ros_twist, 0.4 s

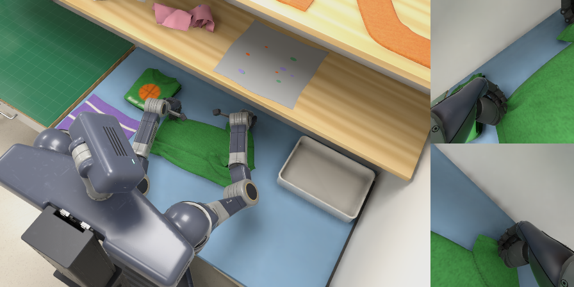R 701 -93 815, 0 0 -100, 99 12 0, 0, tips 16 48 119, 21 58 124, 4 57 122, -12 59 122, -27 61 110. L 595 174 814, 1 0 -100, -99 -12 -1, 0, tips 17 -45 119, 21 -59 124, 4 -57 123, -13 -58 122, -28 -60 110. Base. Camera -202 -395 2224, 47 22 -86, 50 -87 6

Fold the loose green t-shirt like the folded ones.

right_twist: {linear: {x: -0.012, y: -0.002, z: -0.001}, angular: {x: 0.00, y: 0.00, z: 0.00}}
right_gripper: {position: 0.000}
right_thumb: {thumb_x: 0.001, thumb_y: 0.010, thumb_z: -0.004}
right_index: {index_x: 0.000, index_y: -0.010, index_z: -0.002}
right_middle: {middle_x: 0.002, middle_y: -0.008, middle_z: -0.002}
right_ring: {ring_x: 0.000, ring_y: -0.009, ring_z: 0.000}
right_little: {little_x: 0.000, little_y: -0.010, little_z: -0.001}
left_twist: {linear: {x: -0.013, y: -0.002, z: -0.003}, angular: {x: 0.00, y: 0.00, z: 0.00}}
left_gripper: {position: 0.000}
left_thumb: {thumb_x: 0.000, thumb_y: -0.009, thumb_z: -0.003}
left_index: {index_x: -0.002, index_y: 0.008, index_z: -0.002}
left_middle: {middle_x: 0.001, middle_y: 0.006, middle_z: 0.000}
left_ring: {ring_x: 0.000, ring_y: 0.006, ring_z: 0.000}
left_little: {little_x: 0.000, little_y: 0.007, little_z: 0.000}
cmd_vel: {linear: {x: 0.000, y: 0.000}, angular: {z: 0.000}}
